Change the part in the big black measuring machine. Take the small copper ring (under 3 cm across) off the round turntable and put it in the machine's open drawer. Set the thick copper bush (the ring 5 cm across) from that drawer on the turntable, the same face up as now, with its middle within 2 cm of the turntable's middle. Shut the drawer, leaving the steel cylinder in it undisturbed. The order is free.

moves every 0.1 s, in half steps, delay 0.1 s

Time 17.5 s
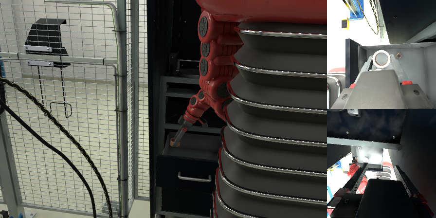C520 R583560560500600500599500486080e581496511 L515644539456590506512500599049e569580492

L508360557501518503500e514430554
L504358555500522504500e514428554
L500358555501524507500e517416553
L496358554501528507500e514412549
L488356552503530508500e509414545
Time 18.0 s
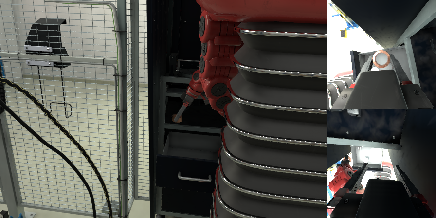C520 R583560560500600500599500486080e581496511 L517616551456589512526500596049e572565502

L484358550503534508500e501420545
L478358549505536509500
L477360551504538511500
L479362557506542510500
L488368565506544510500
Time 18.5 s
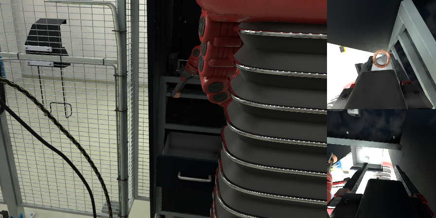C520 R583560560500600500599500486080e581497511 L513587562456586525550500587049e571548511

L501378580507546508500
L517394597505546507500
L534416612505544504500
L552442621504540502500
L568470624503536499500
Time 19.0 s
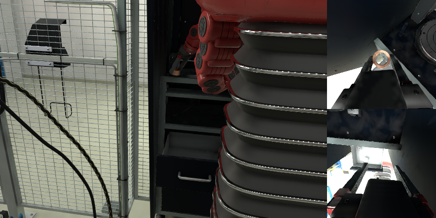C520 R583560560500600500599500486080e581497511 L515565581462583540574502567049e563535521

L578492623502532496500
L586506620500532496500
L590512617498536495500
L592514609495540493500
L588512598493544492500
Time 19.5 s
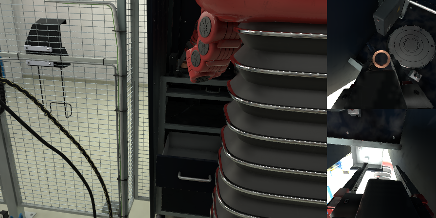C520 R583560560500600500599500486080e581497510 L532564610473584547589503545049e550529534

L582506582494546490500
L575502561494546490500
L560496542493542492500
L546494525495534493500
L532492511495524496500
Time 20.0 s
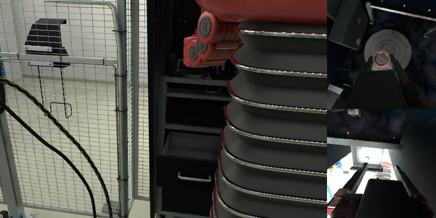C520 R583560560500600500599500486080e580497510 L545565624491588547599502515049e541515544

hold
L509496500499506497500
hold
hold
hold
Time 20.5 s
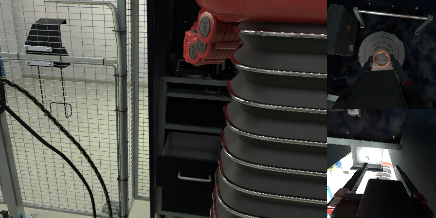C520 R583560560500600500599500486080e581497510 L548565625496588546600500509049e540513545

hold
hold
L503496495
hold
L503496495
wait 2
L499510506
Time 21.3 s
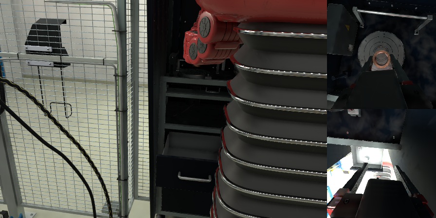C520 R583560560500600500599500486080e581497510 L548565625496588546600500509049e540514545

L498524517502500501500
L496538522
L498542521
L497536514
L500526509
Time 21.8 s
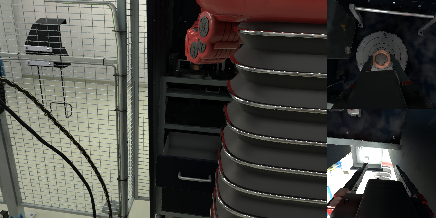C520 R583560560500600500599500486080e580497510 L547573629495589546600500509049e541513547

L499512502
hold
hold
L500498496
hold
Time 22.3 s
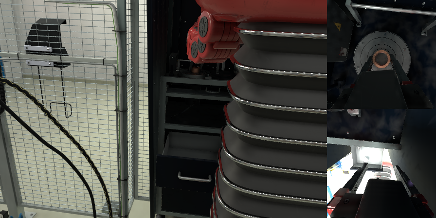C520 R583560560500600500599500486080e580497510 L547575630495588547600500510049e541514548

hold
L502498496500500500521
hold
hold
hold
L500498496
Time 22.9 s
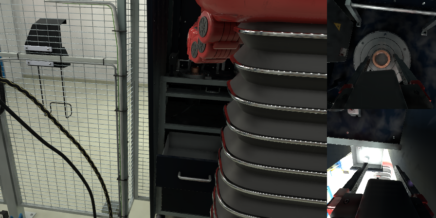C520 R583560560500600500599500486080e581497510 L547575630496588547600500510070e541514548

hold
L501486494
Re502498505 L502466487e502506496
Re502500505 L495442478504498502500e492504485
Re503500504 L488422465508494502500e489510472
L473424451510490503500
L460444436514484503500
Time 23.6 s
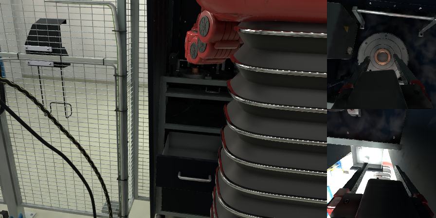C520 R583560560500600500599500486080e580497511 L545564625493586550599501512070e540517543

L447466425514482503500
L442484414514482503500
L439490406513486502500e560564422
L439500397507488499500e580558432
L440510391503490499500e583546443
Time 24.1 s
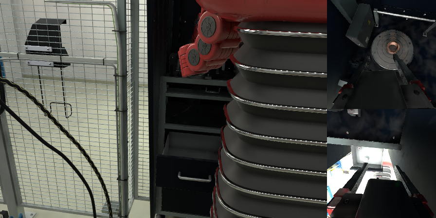C520 R583560559500600500599500485080e581497511 L535559611488581558598500521070e549530527

L444524386499492502500e576540453
R501498498 L446528383e564532455
L449534380
L453546377492498503500
Re502500505 L463564380488498501500e531526455
